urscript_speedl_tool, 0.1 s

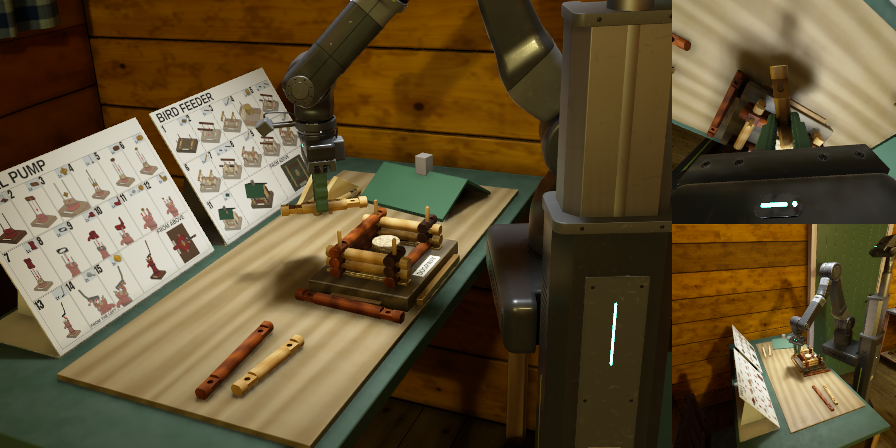R -57 520 1336, 0 100 0, -15 0 99, 19. Base. Camera 669, -2 39 92, 100 6 0

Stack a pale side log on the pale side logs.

speedl(in_tool([-0.142, 0.049, -0.047, 0.02, -0.02, 0.71]), a=5)
rq_move(220)
set_base([0.000, 0.000, 0.00])
